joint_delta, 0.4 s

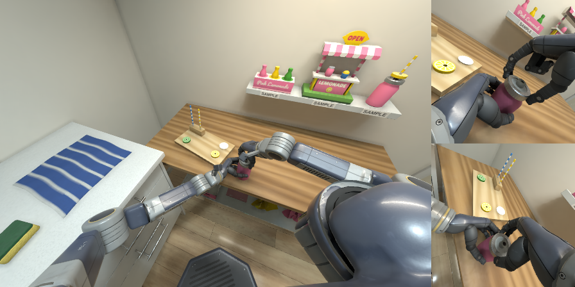R joints 84 71 -99 121 46 -63 42, 428 -280 118, 0 1 -100, 100 2 0, 51, tips 12 13 124, 24 79 126, 6 79 125, -10 43 56, -22 42 51. L joints -2 46 -88 63 33 1 93, 426 -281 57, -30 -89 -35, -95 32 0, 57, tips 15 -11 124, 21 -83 126, 5 -85 125, -12 -84 121, -28 -80 109. Torso joints 559. Base. Head -19 47. Camera 109 -28 640, 65 -22 -73, -32 -95 0

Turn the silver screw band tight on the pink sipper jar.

R446460513517393361683485t509541488i498478495m500479494r500500500l500500500 L499497504501499497498485t502460489i499522496m500515497r501506499l500500500 B500500500
